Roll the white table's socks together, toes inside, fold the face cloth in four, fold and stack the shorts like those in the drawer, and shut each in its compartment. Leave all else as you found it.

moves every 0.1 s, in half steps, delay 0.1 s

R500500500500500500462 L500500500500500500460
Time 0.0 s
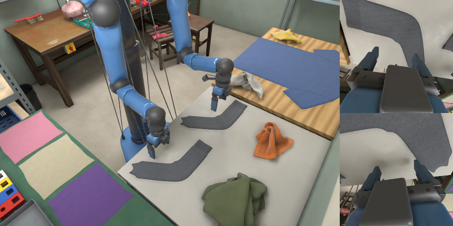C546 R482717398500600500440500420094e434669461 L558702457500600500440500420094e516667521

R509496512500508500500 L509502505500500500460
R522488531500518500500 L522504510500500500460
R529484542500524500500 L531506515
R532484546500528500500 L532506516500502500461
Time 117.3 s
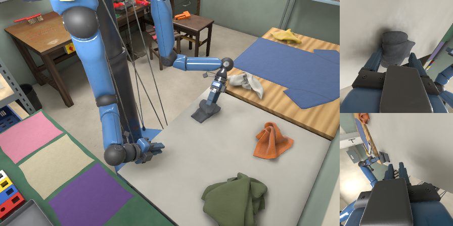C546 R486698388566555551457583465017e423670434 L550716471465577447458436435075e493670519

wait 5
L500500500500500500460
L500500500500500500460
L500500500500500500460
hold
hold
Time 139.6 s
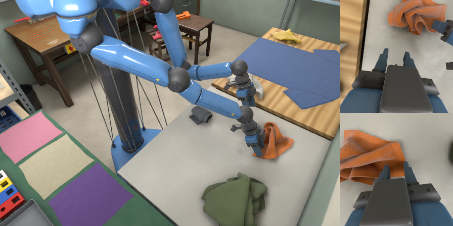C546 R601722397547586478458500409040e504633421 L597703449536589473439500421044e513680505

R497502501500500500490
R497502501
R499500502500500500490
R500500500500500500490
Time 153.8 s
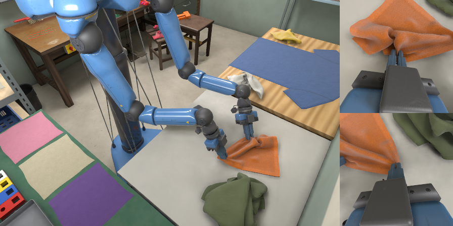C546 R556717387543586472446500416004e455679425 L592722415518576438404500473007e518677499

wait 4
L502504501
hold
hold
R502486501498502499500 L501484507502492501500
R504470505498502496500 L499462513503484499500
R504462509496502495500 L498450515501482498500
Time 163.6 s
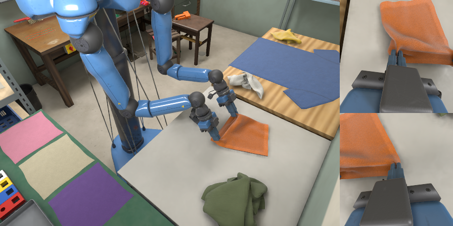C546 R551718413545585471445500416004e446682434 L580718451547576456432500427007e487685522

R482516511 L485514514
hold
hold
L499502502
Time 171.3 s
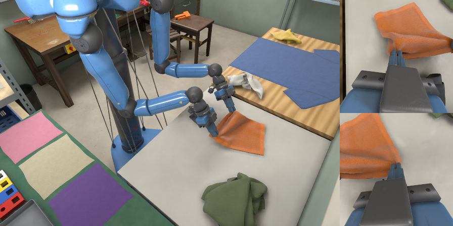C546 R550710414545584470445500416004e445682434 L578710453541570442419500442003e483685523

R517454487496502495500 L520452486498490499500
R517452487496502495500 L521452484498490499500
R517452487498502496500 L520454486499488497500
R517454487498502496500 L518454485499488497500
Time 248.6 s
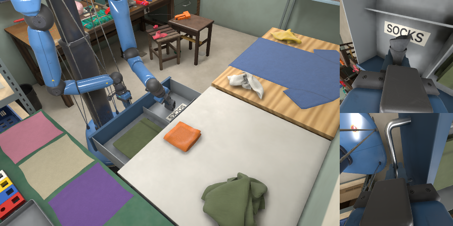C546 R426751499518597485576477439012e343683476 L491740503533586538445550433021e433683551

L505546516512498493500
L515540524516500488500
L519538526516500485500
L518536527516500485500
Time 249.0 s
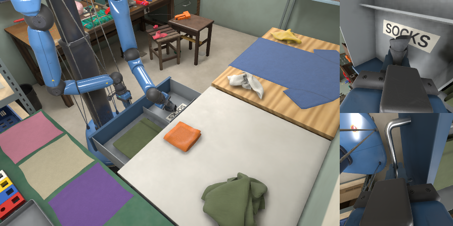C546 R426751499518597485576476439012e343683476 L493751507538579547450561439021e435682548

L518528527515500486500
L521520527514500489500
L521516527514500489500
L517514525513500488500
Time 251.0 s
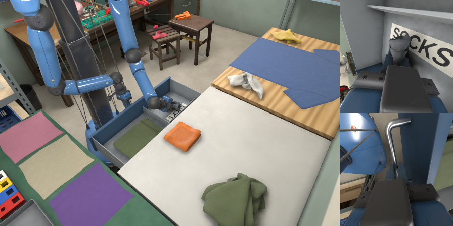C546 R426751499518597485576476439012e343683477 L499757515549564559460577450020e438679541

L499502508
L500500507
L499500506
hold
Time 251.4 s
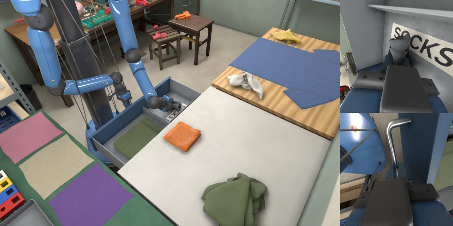C546 R426751499518597485576476439012e343683476 L499756516549564559460577450021e438680542

hold
hold
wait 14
L502492506500500500540
L508484511500500500540
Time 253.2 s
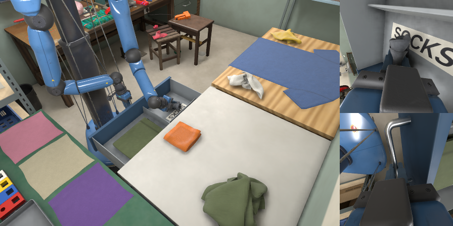C546 R426751499518597485576476439012e343683476 L499756516549564560460577450021e438680542

L511480514500500500540
L508478514500500500540
L506486508500500500540
L501496502500500500536
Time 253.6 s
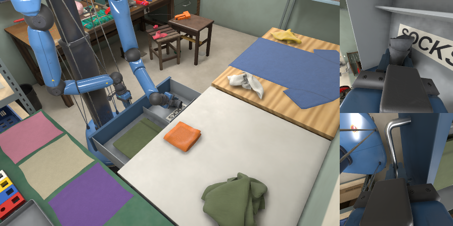C546 R426751499518597485576476439012e343683476 L501752519548564559459576450041e437681547

L493496490
L485496484
L484496482
L485496484
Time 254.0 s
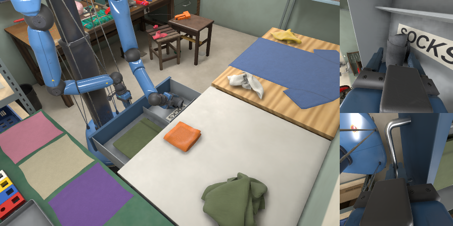C546 R426751499518597485576476439012e343683476 L499752516548564559459577450070e436681545

L484496482
L485494484498500501500
L490490487490500507500
L495486494482500513500
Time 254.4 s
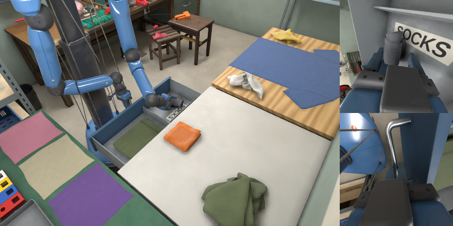C546 R426751499518597485576476439012e343683476 L496750512548566558458575449070e436680544

L498482497480500517500
L498482497479500519500
L496484495478500517500
L496482495479500516500
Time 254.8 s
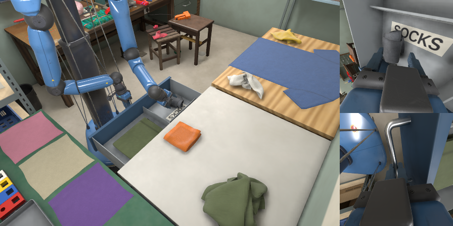C546 R426751499518597485576476439012e343683476 L496747511538580547450560438070e434682551

L496482495480500517500
L498482494480500517500
L496482495479500516500
L498480497479500516500
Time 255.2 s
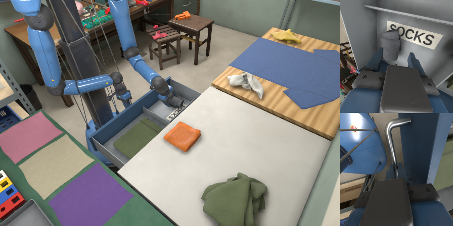C546 R426751499518597485576476439012e343683476 L495743510527590533443543430070e433683555

L502478499478500517500
L506476501474500515500
L508474504472500513500
L510474503474500515500
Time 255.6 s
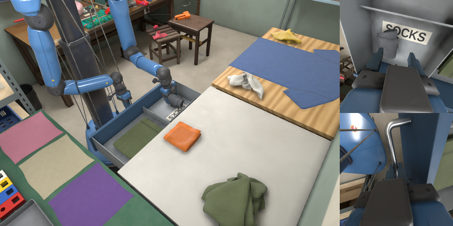C546 R426751499518597485576476439012e343683476 L496738510516598515438521424070e432684559

L508474504474502515500
L508474504476502511500
L504484502485500506500
hold
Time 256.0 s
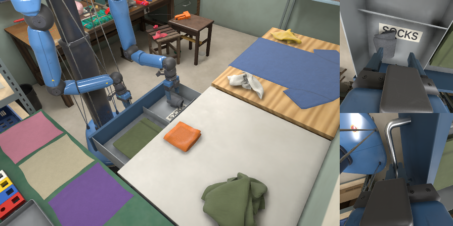C546 R426751499518597485576476439012e343683476 L498732511506600496437501423070e432684562

hold
hold
hold
L500500500
L502502499
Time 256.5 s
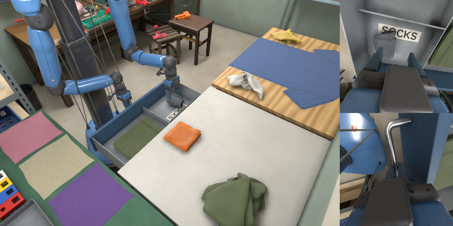C546 R426751499518597485576476439012e343683476 L498732510506600495437500423070e432684563

hold
hold
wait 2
B498500500
B496500500
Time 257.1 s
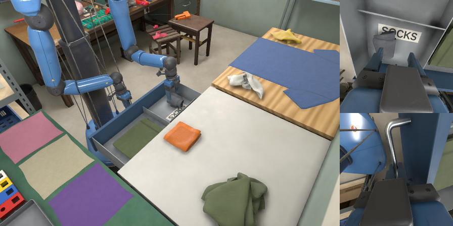C546 R426751499518597485576476439012e343683476 L498733510506600495437500423070e432684562

B494500500
L497498502500500500500 B493500500
B491501500
B489501500
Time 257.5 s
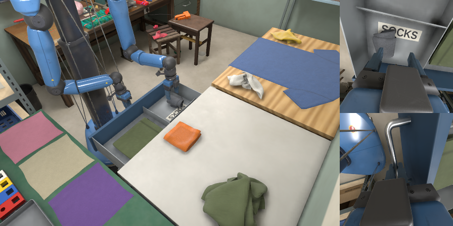C546 R426751499519597484576475439012e341683478 L497733511505600496437500423070e431684564

B488500500
B487500500
L497496502 B486501499
B485501499
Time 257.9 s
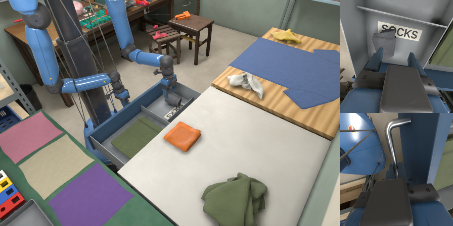C546 R422751502519597484576475439012e337683481 L493733514505600496437500423070e427684567

B485500500
B484500500
B484501500
B484501500
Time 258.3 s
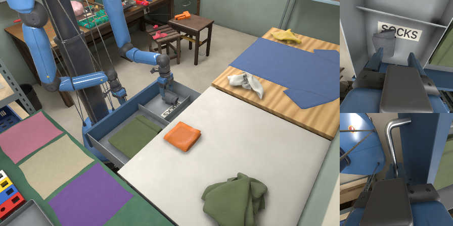C546 R417751506519597484576475439012e332683486 L487733519505600496437500423070e422684571

B485501499
B485500499
R486498511 B486500500
B486500500
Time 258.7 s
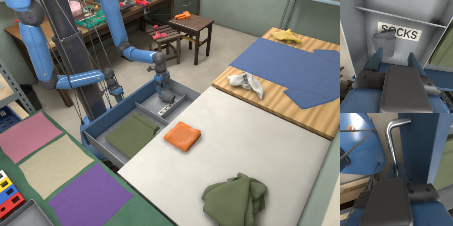C546 R411751511520597484576475439012e325683491 L481733523505600496436500423070e415684576

B488501500
B489501500
B490501500
B492500500
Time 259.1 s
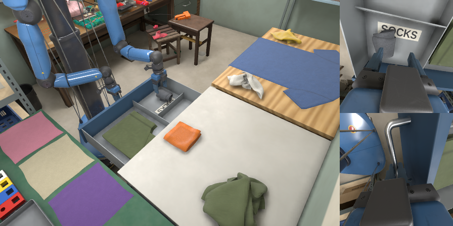C546 R407751514520597484576475439012e322683494 L478733526505600496437500423070e412684579

B494500500
B495500500
hold
hold
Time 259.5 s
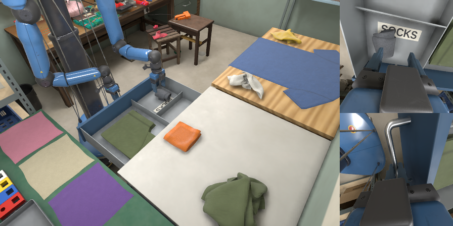C546 R405751516520597484575475439012e320683496 L475733528505600496436500423070e410684581

hold
R498498501500500500524 L500490503
R500498500 L501482502
L503478500
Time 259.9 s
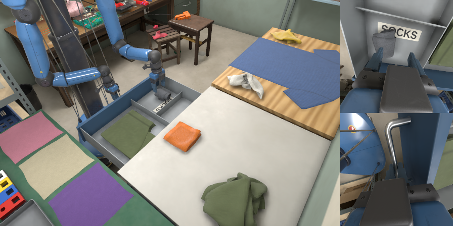C546 R405751517520597484576475439012e320683496 L475732529505600496436500423070e410684581

R502498499 L504480499
L504482499
R502496499 L506480498
R495472504 L513470497498500497500
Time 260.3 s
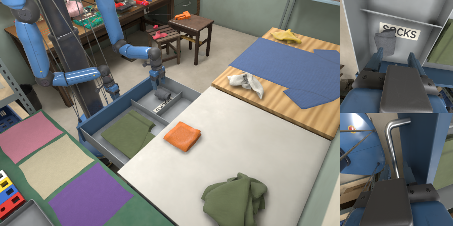C546 R405751517520597484575475439036e320683496 L476728529505600495436500423070e411684580

R489448508 L518460497494500492500
R486436511 L519454495493500490500
R487438510 L516456495494500492500
R492464506 L510474497496500495500
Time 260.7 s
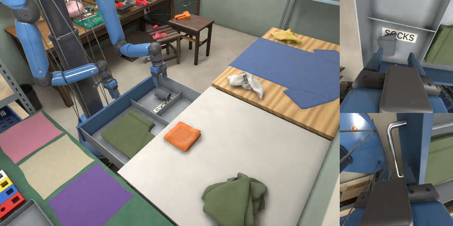C546 R403741518520597484575475439036e319683495 L479720528510599492436500423070e412684579

R498490501
hold
L500500500
R500496497500502500516 L503498500
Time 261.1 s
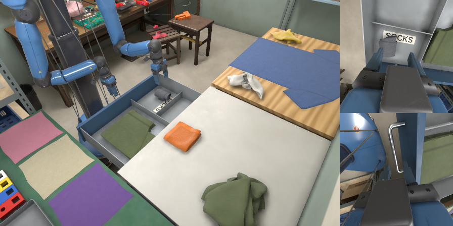C546 R402737519520597484576475439036e318683494 L481716527512599490436500423070e413684579

R509472478502514496500 L515488506498500494500
R520448457505526494500 L528476514496500491500
R521440449505530494500 L535470519494500489500
R521440449504530495500 L535470519494500489500
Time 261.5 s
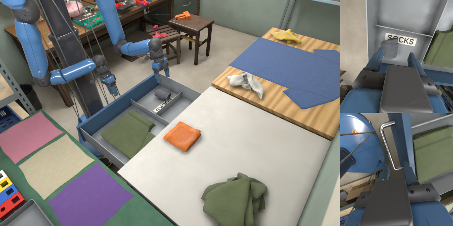C546 R404731514520597484568474431048e318683496 L484714529516598488436501423070e413683579

R523440447505530494500 L535470519496500488500
R523438447505530494500 L536470518496500488500
R521438449504532495500 L536468518494500489500
R526442448505532494500 L533470517494502489500
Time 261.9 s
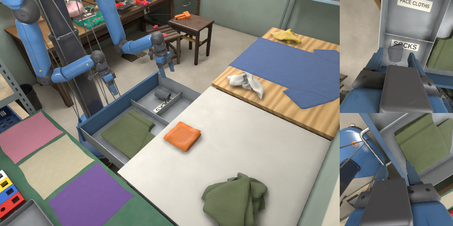C546 R409717502521596484549475417052e321684500 L492707533524596485437504423070e415683579

R536452445508528491500 L532474519494500489500
R546460445510528490500 L529476518496500491500
R552464443511528492500 L529478518496500491500
R554466442513526490500 L529478518496500491500
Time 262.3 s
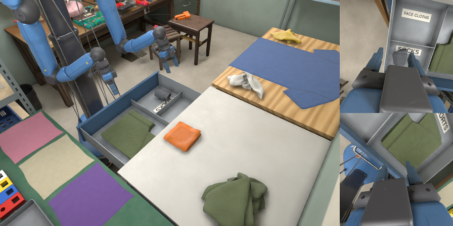C546 R417706490523596485527479406052e332685502 L499701537531593480436505423070e417683580

R554464442513526490500 L529478518496500491500
R553464444512528489500 L529478518496500491500
R553464444512528489500 L529478518496502491500
R552464443513526490500 L527478519496502491500
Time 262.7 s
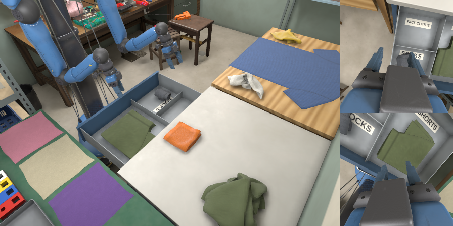C546 R429698477528595489505487401052e347684499 L506696541538590477437507423070e419683581

R552464443513526490500 L527478519497500492500
R552464443512528489500 L529478518495500494500
R554462442512528489500 L529478518494500492500
R553462442513526490500 L529476518496500491500
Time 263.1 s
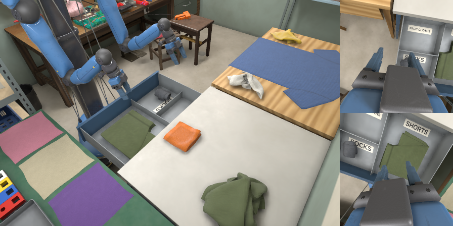C546 R441690464533594492484498401052e360681492 L512691545543586473436508423070e422682581

R552464443513526490500 L527478519496500491500
R554466442512526489500 L526478518496500491500
R554476446507520492500 L523482517497500492500
R558484451501514494500 L519484515496500495500
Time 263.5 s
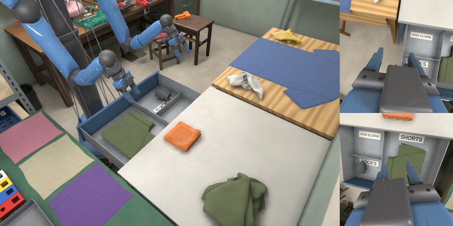C546 R453682451539592494464509407052e372675483 L518686550548582470437509423070e425681582

R560488449499512496500 L517486515496500495500
R560490449501512494500 L517486515497502492500
R559492452501510494500 L517486515497502492500
R559490452499510496500 L517484515498500494500
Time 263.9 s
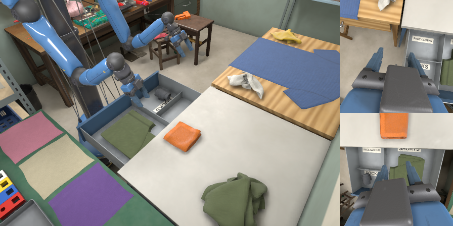C546 R466680440542591492455512411052e382668477 L523683553552579467437510423070e427681583

R558490451499512496500 L517484515496500495500
R560490449499512496500 L517486515496500495500
R561490451499510496500 L518486517498500494500
R559490452499510496500 L518486517498500494500
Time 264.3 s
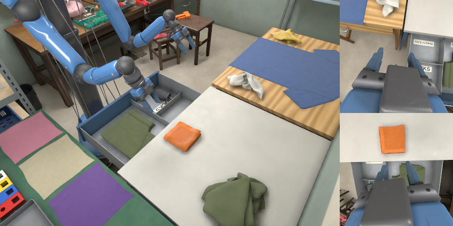C546 R480678428543589488448514416052e391659471 L526680556555576465437511423070e429680584

R558490451499512496500 L515486516496500495500
R558490451498512494500 L515486516496500495500
R561490451500512493500 L517486515497500492500
R556492455501510494500 L515486513498500494500
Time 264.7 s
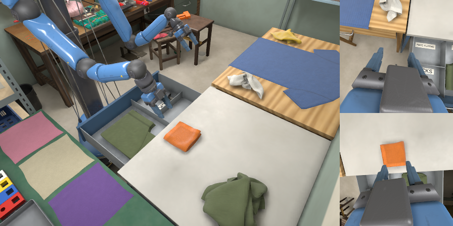C546 R493675417545588484441516421052e400646465 L530677560558573464437511423070e431680586

R534494472 L509490508498500497500
hold
hold
hold
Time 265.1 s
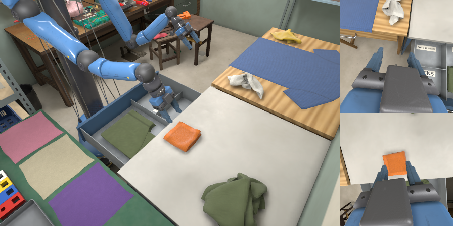C546 R501674411546587483438518424052e405635461 L532675562560571462438512423070e432679587

hold
hold
R501500502
hold
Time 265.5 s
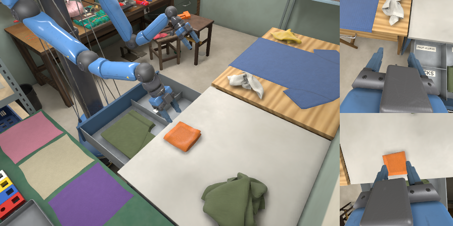C546 R501674411546587483438518423052e405635461 L532675562560571462438512423070e432679587

hold
hold
R498502501 L498502501
R498512501e501514502 L500512500e500512500
R500524500e501526502 L500524500e503526500
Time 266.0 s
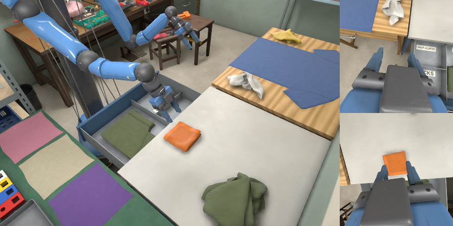C546 R501675411546587483438518423052e405636461 L532675562560571462438512423070e431679587

R500536500e501536502 L500536500e502538499
R502544499e501542502 L500546500e497542500
R500552500e498544501 L500552500e496544501
R500546500e500542503 L500544500e498542501
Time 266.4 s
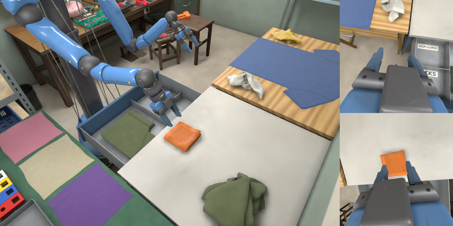C546 R501683411546587483438518423052e405643461 L532683562560571462438512423070e431687587

R498542501e501542502 L500542500e500540500
R498540501e501540502 L498540501e500540500
R500536500e501540502 L498536501e502540499
R500538500e500540500 L500538500e502540499
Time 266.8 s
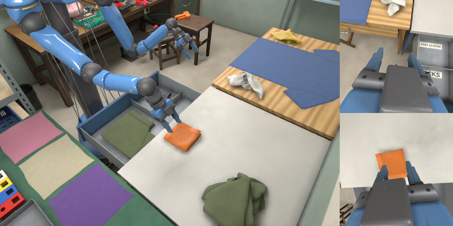C546 R501693411546587483438518423052e405653461 L532693562560571462438512423070e431696587

R500540500e500540500 L500540500e500540500
R500540500e500540500 L500540500e500540500
R500538500e500540500 L500540500e500540500
R498538501e500542500 L500538500e500540500
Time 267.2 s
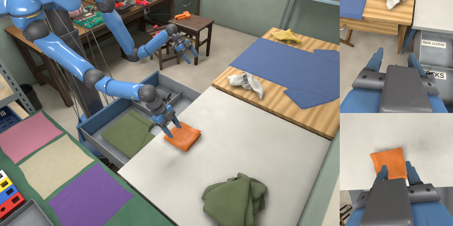C546 R501702411546587483438518423052e405662461 L532702562560571462438512423070e431705587

R498538501e500540500 L498538501e502540499
R500534500e501540502 L498534501e504538499
R500524500e503534500 L500524500e507536500
R500510500e502520499 L500510500e507520500
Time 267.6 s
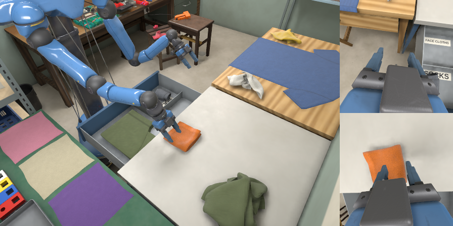C546 R501711411546587483438518423052e405671461 L532711562560571462438512423070e431714587

hold
hold
hold
hold
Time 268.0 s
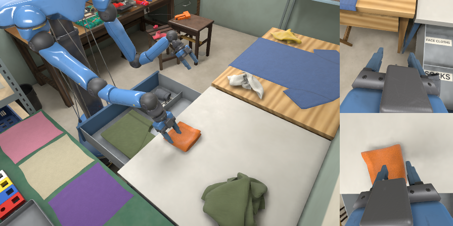C546 R501712411546587483438518423052e405673461 L532712562560571462438512423070e432717587

R510518497502502499500
R519534495
R516536498
R510528500
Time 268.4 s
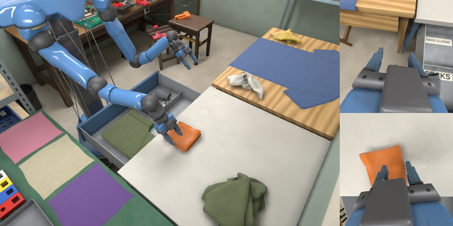C546 R503716411547587483438518424052e407670461 L532712562560571462438512423070e432717587

R503516500
R500504500
R500500500
hold
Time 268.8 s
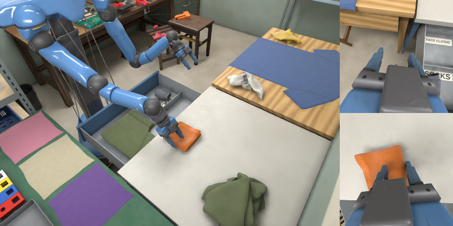C546 R504720411547587483438518424052e407668461 L532712562560571462438512423070e432717587

hold
R500502500
hold
R500502500
R500502500
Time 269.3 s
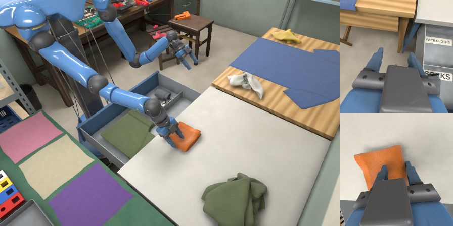C546 R504720411547587483438518424052e408668461 L532712562560571462438512423070e432717587

R500504500
R500504500
hold
hold
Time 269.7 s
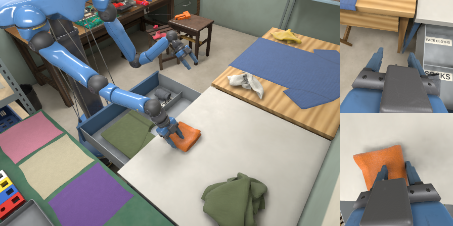C546 R505721411547587483438518424052e408668460 L532712562560571462438512423070e432717587

R498502501500500500490
R498504501500500500490
R500504500500500500490
R500504500
R499504498500500500490
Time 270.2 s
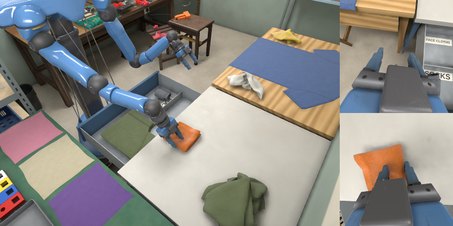C546 R505721411547587483438519424042e408668461 L532712562560571462438512423070e432717587

R499504498500500500490
R499504498500500500490
R500506500
R497506500501500502490
